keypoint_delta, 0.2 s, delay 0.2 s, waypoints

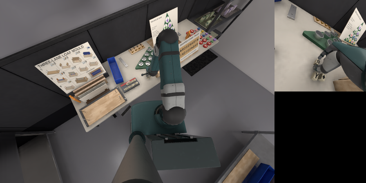R 107 870 561, -6 100 0, 0 0 100, 15, tips 15 26 125, 16 68 125, 7 44 74. Base. Head -3 68. Camera 893, 0 93 37, 100 0 0

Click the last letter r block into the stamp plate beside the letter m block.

R500499500500501512500501490t500509500i500492500m500500500 B500500500
